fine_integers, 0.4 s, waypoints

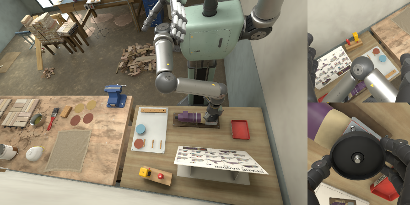R 379 50 92, 1 1 -100, -64 77 0, 75, tips 0 -48 145, 23 39 146, 0 45 146, -23 38 146. L 387 -188 775, 69 -39 -61, -58 -80 -15, 126, tips 0 76 145, 23 -74 147, 0 -74 147, -23 -74 147. Base. Camera 824 -91 1087, -46 -24 -85, -12 97 -21
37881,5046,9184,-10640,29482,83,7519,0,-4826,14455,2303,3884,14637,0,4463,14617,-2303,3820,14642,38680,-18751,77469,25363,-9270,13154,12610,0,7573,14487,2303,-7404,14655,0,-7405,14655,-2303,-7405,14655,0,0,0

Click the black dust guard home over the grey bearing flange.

37835,5041,8063,-10651,29497,41,6070,0,-813,13504,2303,1633,14250,0,2200,14338,-2303,1612,14237,38790,-18679,77459,25363,-9267,13149,12610,0,7574,14486,2303,-7404,14655,0,-7405,14655,-2303,-7405,14655,1,1,2
